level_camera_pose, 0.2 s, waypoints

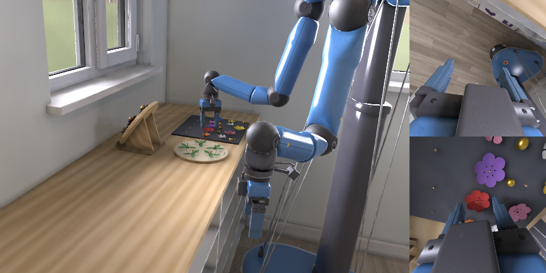R 55 560 1688, 0 100 0, 97 0 26, 58. L 150 510 795, 0 100 0, 0 0 100, 94. Base. Camera 603, 2 35 94, 100 -6 0
R514640672500600500597500526058 L537628449500600500500500600094 B500500500

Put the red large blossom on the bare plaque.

R514644672
